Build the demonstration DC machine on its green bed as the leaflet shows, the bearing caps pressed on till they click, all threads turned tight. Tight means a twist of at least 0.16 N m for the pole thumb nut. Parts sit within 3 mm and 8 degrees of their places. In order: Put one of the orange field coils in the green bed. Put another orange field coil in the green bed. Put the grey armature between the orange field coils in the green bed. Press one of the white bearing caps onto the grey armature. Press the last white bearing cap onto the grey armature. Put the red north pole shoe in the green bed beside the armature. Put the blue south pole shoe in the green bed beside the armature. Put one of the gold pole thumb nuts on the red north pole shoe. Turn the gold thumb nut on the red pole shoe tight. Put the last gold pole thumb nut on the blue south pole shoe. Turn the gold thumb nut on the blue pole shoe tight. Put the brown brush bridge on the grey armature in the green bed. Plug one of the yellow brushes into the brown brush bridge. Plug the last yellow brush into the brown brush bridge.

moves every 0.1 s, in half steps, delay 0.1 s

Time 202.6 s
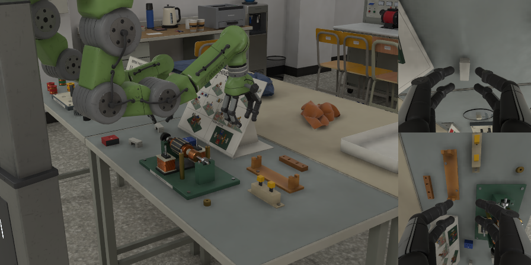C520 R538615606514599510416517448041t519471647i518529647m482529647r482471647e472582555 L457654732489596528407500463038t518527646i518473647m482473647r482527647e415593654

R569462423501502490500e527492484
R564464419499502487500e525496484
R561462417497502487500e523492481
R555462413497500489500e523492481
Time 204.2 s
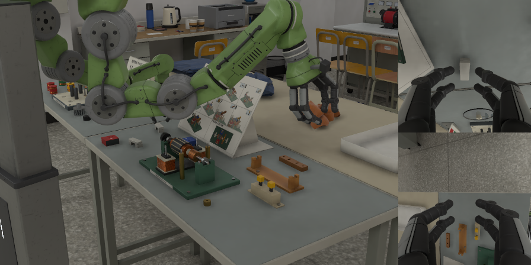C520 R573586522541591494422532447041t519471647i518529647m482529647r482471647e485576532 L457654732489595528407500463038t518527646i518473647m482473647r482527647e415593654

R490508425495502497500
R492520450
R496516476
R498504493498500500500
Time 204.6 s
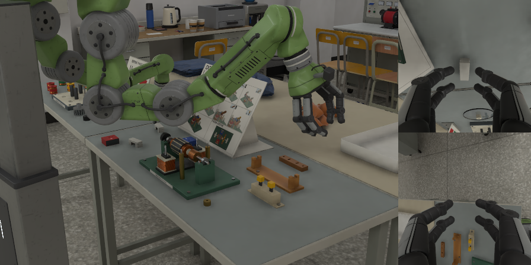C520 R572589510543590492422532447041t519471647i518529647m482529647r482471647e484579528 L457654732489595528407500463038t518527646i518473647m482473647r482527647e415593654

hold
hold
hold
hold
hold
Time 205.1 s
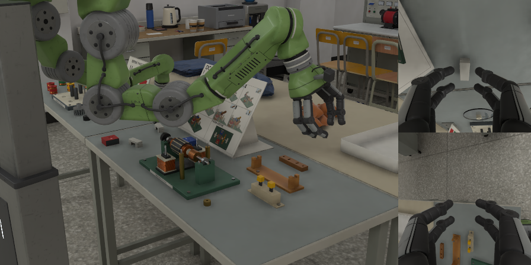C520 R572589510543590492422532446041t519471647i518529647m482529647r482471647e484579528 L457654732489595528407500463038t518527646i518473647m482473647r482527647e415593654

R496498501
L498500500
hold
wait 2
L497512505
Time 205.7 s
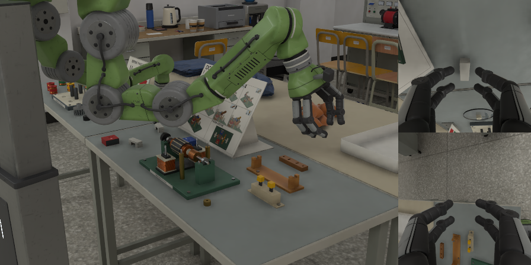C520 R571589510543590492422532446041t519471647i518529647m482529647r482471647e484579528 L457654732489595528407500463038t518527646i518473647m482473647r482527647e415593654

L495524511
L493534513
L493538511498500500500t500498500i500503500m500503500r500497500
L494532509t500492500i500509500m500509500r500491500
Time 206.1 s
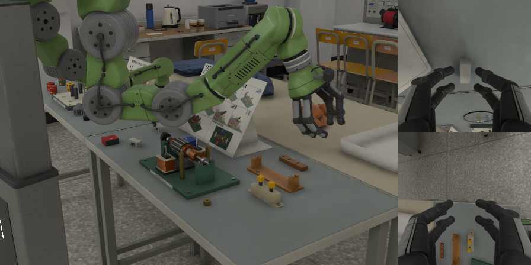C520 R571589510543590492422532446041t519471647i518529647m482529647r482471647e484579528 L456660734489596527407500463038t518527646i518473647m482473647r482527647e416592656

L494522507t500488500i500512500m500512500r500488500
L496514501t500497500i500502499m500502499r500498499
L498502500t500493498i500512496m500512496r500488496
Lt500485493i500524489m500524489r500476489
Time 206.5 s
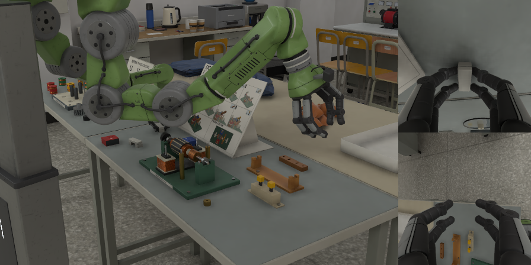C520 R571589510543590492422532446041t519471647i518529647m482529647r482471647e484579528 L455665735489596527407500463023t518519647i518480646m482480647r482519647e416591658

R498498500 Lt500478490i500532485m500531485r500469485
Lt500483493i500524489m500524489r500475489
Li500523490
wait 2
L499480498
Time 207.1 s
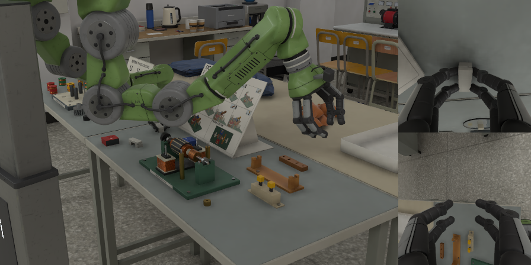C520 R572589510543590492422532446041t519471647i518529647m482529647r482471647e484579528 L455665735489596527407500463018t518518646i518483645m482483645r482517646e416592658

L501460490500502498500
L509448465499506496500
L515444440498512491500t500482492i500525488m500525488r500474488
L522444423496522484500t500480491i500528486m500529486r500470485
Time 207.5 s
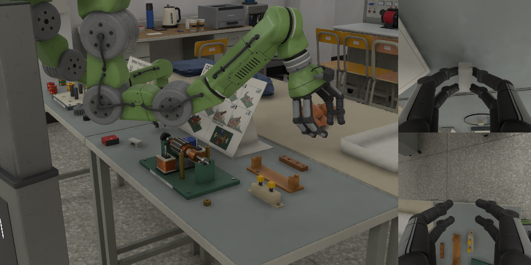C520 R572589511543590491422532446041t519471647i518529647m482529647r482471647e484579528 L457657730492596527406502466018t518517646i518483645m482483645r482517646e413596651

L522448413495530478500t500478489i500531483m500532483r500467482
L524456407496532476500t500476488i500533482m500533482r500466481
L524460405498534475500
L526464406500534475500t500477489r500466482
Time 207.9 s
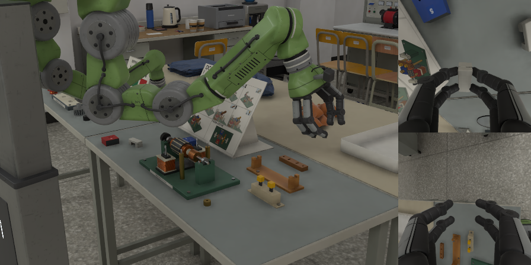C520 R571589510543590492422532446041t519471647i518529647m482529647r482471647e484579528 L463646711514596525402517487018t518517645i518483645m482483645r482517645e404603637

L529468404501534480500
L529472402504534485500
L529474402507532489500
L530476400507530496500
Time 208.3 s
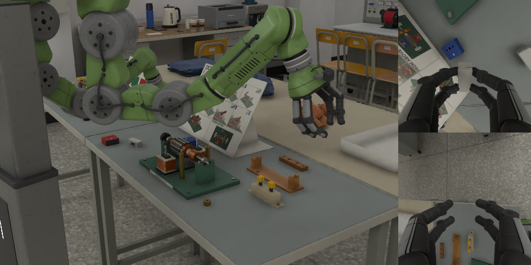C520 R572589510543590492422532446041t519471647i518529647m482529647r482471647e484579528 L471639690532592522406530513018t518517645i518483645m482483645r482517645e397607624

L530478400510530502500
L530480400509528504500
L532482399509528506500
L532486399509530506500
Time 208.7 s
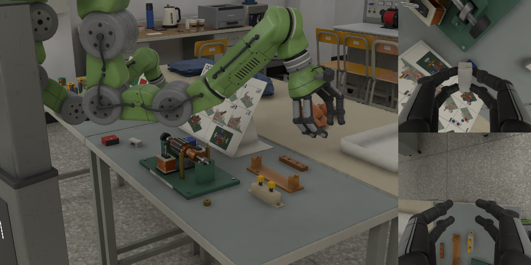C520 R572589510543590492422532446041t519471647i518529647m482529647r482471647e484579528 L478634669535591522410527535018t518517645i518483645m482483645r482517645e395607617

L532488399511530507500
L532490399510528511500
L530492400509528515500
L530496400506528516500
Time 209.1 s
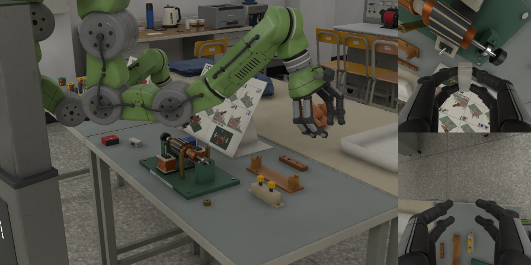C520 R572589510543590492422532446041t519471647i518529647m482529647r482471647e484579528 L486632646533592522418516555018t518517645i518483645m482483645r482517645e398606612

L532498399504528516500
L532500399504528516500
L530502400503530513500
L530506400501530511500
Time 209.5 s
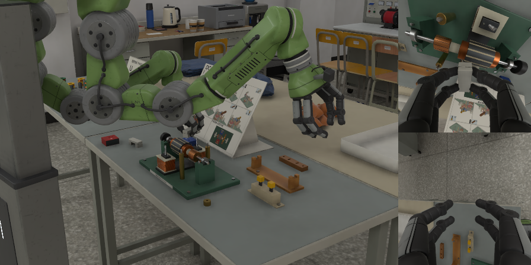C520 R572589510543590492422532446041t519471647i518529647m482529647r482471647e484579528 L493632624526594520431504572018t518517645i518483645m482483645r482517645e407602608

L529510402500528508500
L527516410499522504500
L521522425500514502500
L512528452
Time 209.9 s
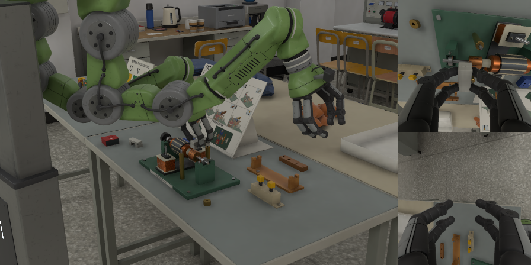C520 R572589510543590492422532446041t519471647i518529647m482529647r482471647e484579528 L500635604524596516445499583018t518517645i518483645m482483645r482517645e413601602

L504528478
L499518496499502498500
Lt500480491i500530485m500530485r500470485e507524498
Lt500485494i500524490m500524490r500476490
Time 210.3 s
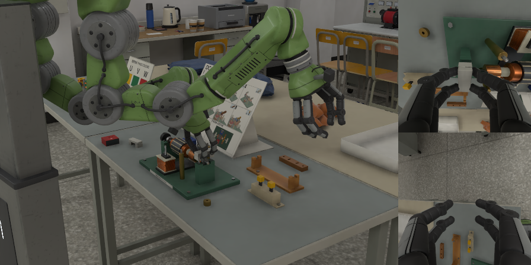C520 R572589510543590492422532446041t519471647i518529647m482529647r482471647e484579528 L502641599524596516447500585018t518517645i518483645m482483645r482517645e413602602

Lr500476489e510514501
Lm500524489
Li500524489
hold
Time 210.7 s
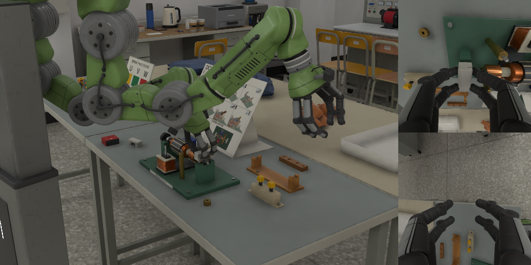C520 R572589510543590492422532446041t519471647i518529647m482529647r482471647e484579528 L502640599525596516447500585018t518517646i518483646m482483646r482517646e413602602

L498500501
L500502502500498500500
L500504502
L498506501
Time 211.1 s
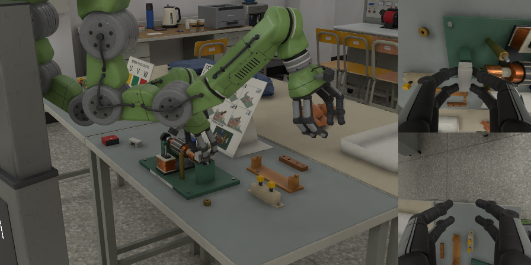C520 R572589510543590492422532446041t519471647i518529647m482529647r482471647e484579528 L502641599524596516446500584018t518517646i518483646m482483646r482517646e414602602

L498508501
L498508500t500482492i500527487m500527487r500472487
L496508499t500479490i500530484m500531484r500469484
L496508499t500477489i500533482m500534482r500466482
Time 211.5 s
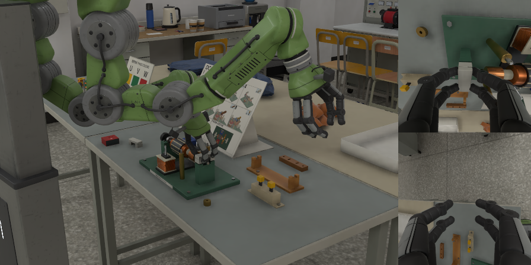C520 R572589510543590492422532446041t519471647i518529647m482529647r482471647e484579528 L502643599524596516446500584018t518517646i518483646m482483646r482517646e413603602

L498510501
L496514501
L496518501m500533482
L496522501
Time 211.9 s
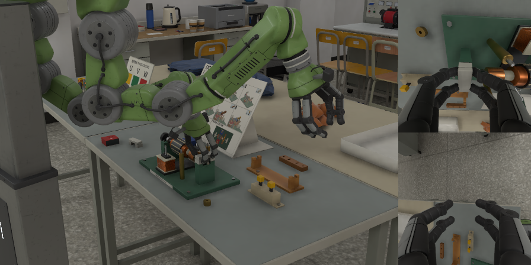C520 R571589510543590492422532446041t519471647i518529647m482529647r482471647e484579528 L502644599525595516446500584017t518517645i518484645m482484645r482517646e413603602

L496526501
L496530499
L500500500500500500500
L498500501500500502500
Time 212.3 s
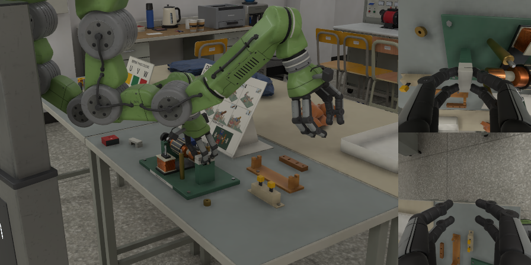C520 R571589510543590492422532446041t519471647i518529647m482529647r482471647e484579528 L502644599525595516446500584017t518517645i518484645m482484645r482517646e413603602

hold
hold
hold
hold
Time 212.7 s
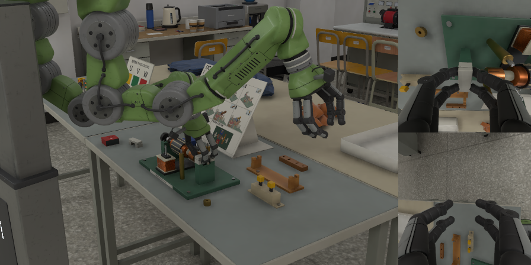C520 R572589510543590492422532446041t519471647i518529647m482529647r482471647e484579528 L502644599525596516446500584017t518517645i518484645m482484645r482517646e413603602

L498500500t500480491i500529485m500529485r500470485
L498498500500500502500t500491497i500513495m500513495r500487495
Lt500501500i500500501m500500501r500500501
Lt500501500i500499500m500499500r500501500
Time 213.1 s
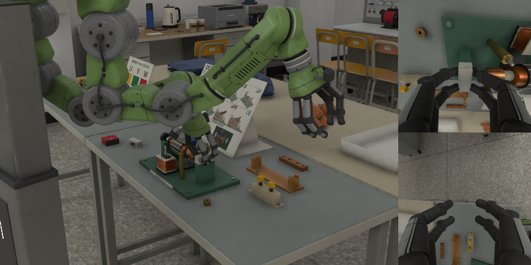C520 R572589510543590492422532446041t519471647i518529647m482529647r482471647e484579528 L502644599524596516446499584019t518518646i518483646m482483646r482518646e413603602

Lt500501500i500499500m500499500r500501500
Lt500501499i500498499m500498499r500501499
L498500501t500502500r500501500
Lm500498500r500501500
Lm500499500
Li500498500m500498500r500502500
L496498501i500497501m500498501
Lt500501500m500498501r500502500
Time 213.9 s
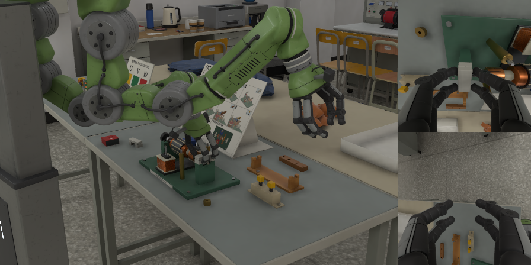C520 R572589510543590492422532446041t519471647i518529647m482529647r482471647e484579528 L502644600524596516446500584026t518522646i518480645m482479646r482521646e413603602

L496498501t500502501i500498501m500498501
hold
hold
L498480500t500503500i500496500m500497500r500503500
L496460501t500503500m500496500r500504500
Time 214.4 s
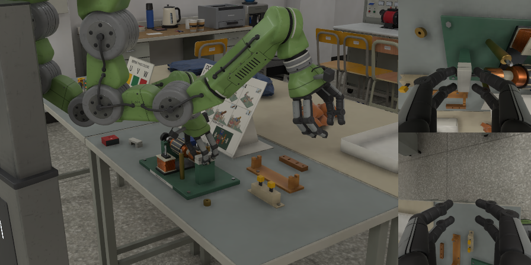C520 R572589510543590492422532446041t519471647i518529647m482529647r482471647e484579528 L502644600524596516446500584030t518523647i518477646m482477647r482523646e413603602

L489452512498498500500t500503500i500496500
L479454526496492499500
L462460550492480498500
L449472571488468497500
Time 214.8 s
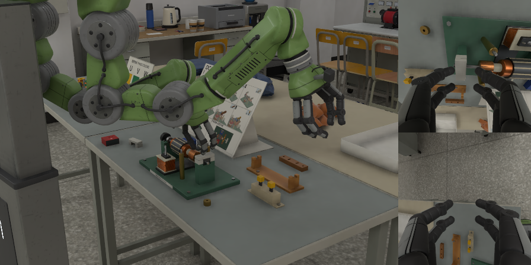C520 R572589510543590492422532446041t519471647i518529647m482529647r482471647e484579528 L499633603524596515442502582038t518527647i518473646m482473647r482526646e411600604

L442484582486460497500
L439490585487456495500
L437496585487454493500
L437498585488454491500
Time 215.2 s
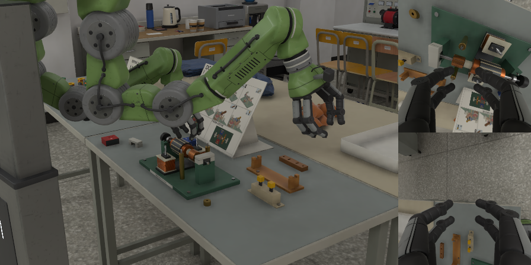C520 R571589510543590492422532446041t519471647i518529647m482529647r482471647e484579528 L486630621524596512421512560038t518527647i518473646m482473647r482527646e399601609

L439502585488454491500
L439506585487454493500e455510507
L437508585489454495500e462508505
L437510585489454495500e468506502
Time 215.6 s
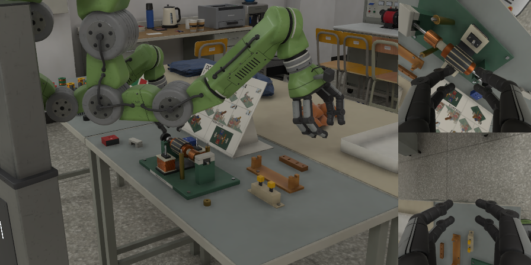C520 R571589510543590492422532446041t519471647i518529647m482529647r482471647e484579528 L473631640527596511407523527038t518527647i518473646m482473647r482527646e388603611

L439512585489454495500e473504499
L439514583488454497500e481502501
L439516583487454501500e494498507
L439520583486454505500e507498514
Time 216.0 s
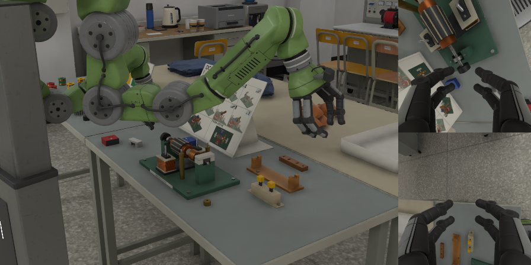C520 R572589510543590492422532446041t519471647i518529647m482529647r482471647e484579528 L459634658526596511404527491038t518527647i518473646m482473647r482527646e384603612

L441524584487454511500
L443528584486454515500
L444530583485452519500
L447534579486454521500
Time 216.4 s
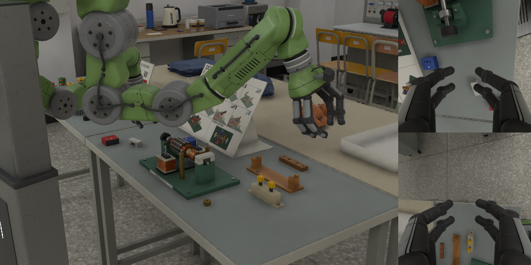C520 R572589510543590492422532446041t519471647i518529647m482529647r482471647e484579528 L446640676515599506412516456038t518527647i518473646m482473647r482527646e389601619

L450540572491460520500
L457544561494468517500
L471542542498480510500
L484534523499492504500
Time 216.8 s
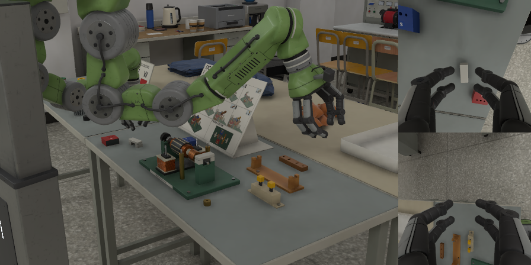C520 R572589510543590492422532446041t519471647i518529647m482529647r482471647e484579528 L436649691501600500427501432038t518527647i518473646m482473647r482527646e393600628

L494518507
L496506499502500500500
hold
hold
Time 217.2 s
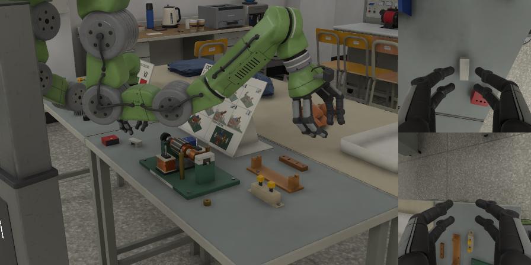C520 R571589510543590492422532446041t519471647i518529647m482529647r482471647e484579528 L434652693500600500428500430038t518527647i518473646m482473647r482527646e393600629

hold
hold
L500500500
hold
hold
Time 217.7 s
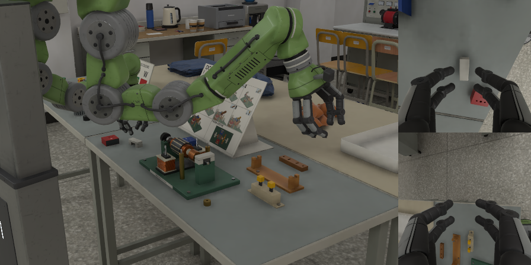C520 R572589510543590492422532446041t519471647i518529647m482529647r482471647e484579528 L435652693500600500428500431038t518527647i518473646m482473647r482527646e393600629

hold
L498512500
L500528502
L500536502
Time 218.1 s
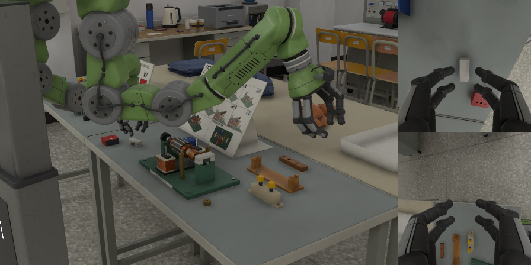C520 R571589510543590492422532446041t519471647i518529647m482529647r482471647e484579528 L435655693500600500428500431038t518527647i518473646m482473647r482527646e393602629

L498540500t500497500i500502500m500503500r500498500
L496536499t500491500i500508500m500508500r500493500
L498524500t500488500i500511500m500512500r500489500
L498512500t500494500i500511500m500510500r500489500
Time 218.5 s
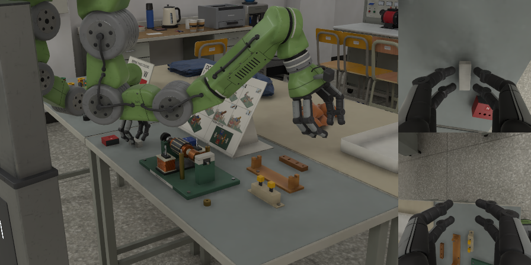C520 R572589510543590492422532446041t519471647i518529647m482529647r482471647e484579528 L435663693500600500428500431025t518519647i518479646m482480647r482521646e393604628

Lt500495500i500505500m500505500r500496500
Lt500494498i500506498m500507498r500494498
Lt500484493i500519492m500520491r500481492
Lt500477489i500530485m500531484r500470485
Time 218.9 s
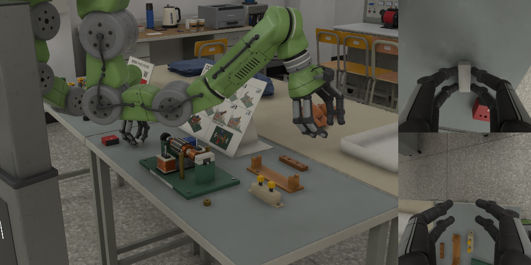C520 R572589510543590492422532446041t519471647i518529647m482529647r482471647e484579528 L435663693500600500428500431019t518517647i518481647m482483647r482518646e393604628

Lt500479490m500530485r500472486
Lm500529485
hold
L498496500t500479490r500472486
L501482494500502500500i500530485m500530485
L509464488500508498500
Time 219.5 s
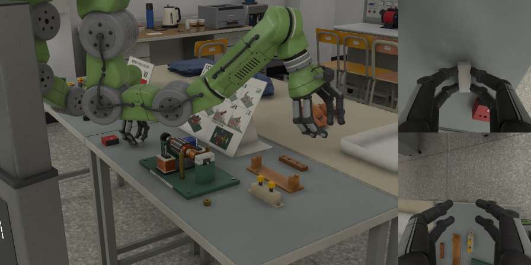C520 R572589510543590492422532446041t519471647i518529647m482529647r482471647e484579528 L435663692500600500428500431018t518516646i518482646m482483646r482517646e393604628

L521450474505528495500
L529448460508548494500e492502473
Re502500500 L533450451510560492500e490510468
L536452449513566491500
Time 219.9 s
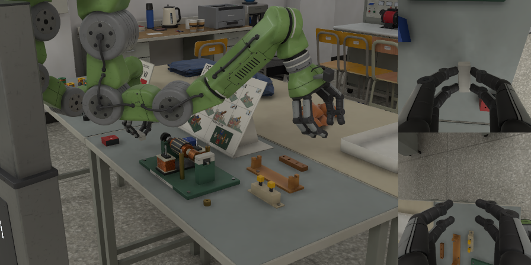C520 R571589510543590492422532446041t519471647i518529647m482529647r482471647e484579528 L440653686504600504413505452018t518516646i518482646m482483646r482517646e392603624

L538454450512570493500
L540456448511570499500
L541460446510570502500
L543460445507570506500
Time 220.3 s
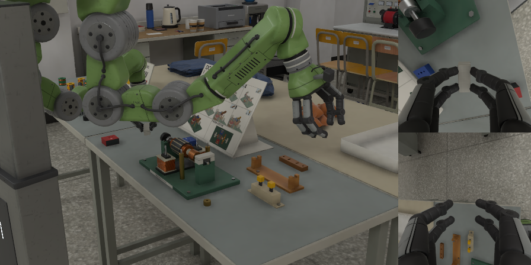C520 R572589510543590492422532446041t519471647i518529647m482529647r482471647e484579528 L451642673511599510401510510018t518516646i518482646m482483646r482517646e390604618

L544466443504570509500
L546468444501570511500
L546476444497570514500
L547482444494568515500
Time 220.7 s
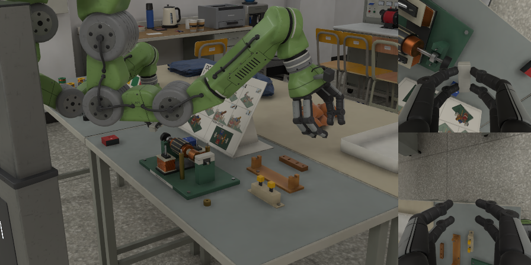C520 R572589510543590492422532446041t519471647i518529647m482529647r482471647e484579528 L462635661507600507420502560018t518516646i518482646m482483646r482517646e396600618

L546494444493562513500e542468505
L543506447493554511500
L528518462495536505500
L514526477498516501500
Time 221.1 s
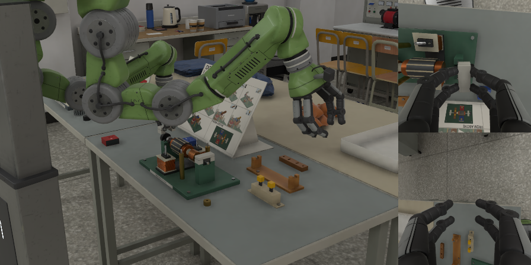C520 R572589510543590492422532447041t519471647i518529647m482529647r482471647e484579528 L471636650500600501449499586018t518516646i518482646m482483646r482517646e403596619

L504518491
hold
hold
L496498499
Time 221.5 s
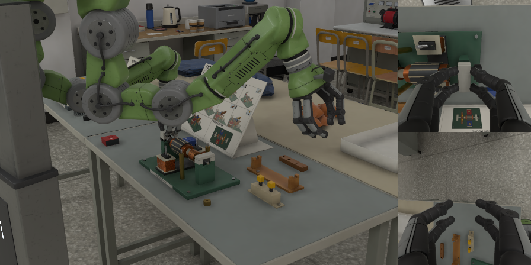C520 R572589510543590492422532446041t519471647i518529647m482529647r482471647e484579528 L472639649500600501451499587018t518516646i518482646m482483646r482517646e404597618

hold
L498502500
L500504500499498498500
L498504500
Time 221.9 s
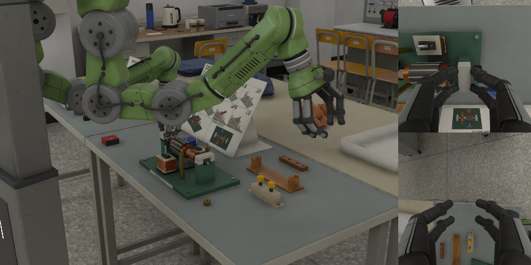C520 R572589510543590492422532446041t519471647i518529647m482529647r482471647e484579528 L472640649500600500450500587018t518516646i518482646m482483646r482517646e404598618

L498506500
L498508501
L498506501
L496508499
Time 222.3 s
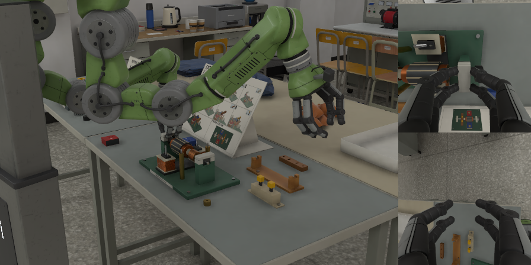C520 R572589510543590492422532446041t519471647i518529647m482529647r482471647e484579528 L472641649501600500450500587018t518516646i518482646m482483646r482517646e403599618

L496510499
L498510500
L498514500
L496518499
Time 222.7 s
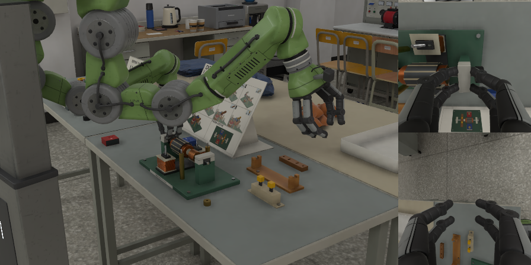C520 R571589510543590492422532447041t519471647i518529647m482529647r482471647e484578528 L472642649501600500450500586018t519516646i518482646m482483646r482517646e403599618

L496522499t500478489i500531484m500531484r500471485
L496526499
L496530499t500477488i500532483m500533482r500469483
L500500502500500500500t500475488i500534483m500534482r500467483
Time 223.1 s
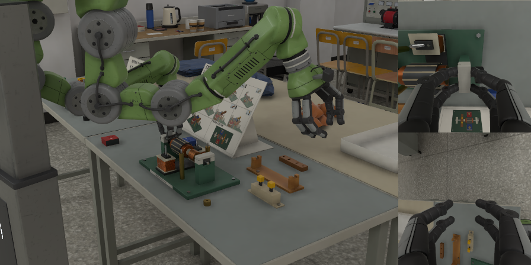C520 R571589510543590492422532447041t519471647i518529647m482529647r482471647e484579528 L472643649502600501450500586017t519516646i518483645m482484645r482517645e403600618

L498498501m500534482r500467483
Li500534482m500534481
L498502500500500500500
hold
